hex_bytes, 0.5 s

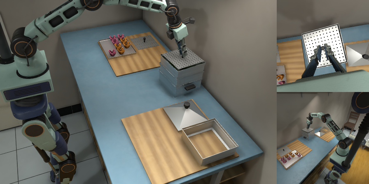R 237 748 1199, 32 93 16, 46 0 -89, 15. Base. Camera 1822, 0 65 76, 100 0 0

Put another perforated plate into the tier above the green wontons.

78580094F800800800FFE800800800
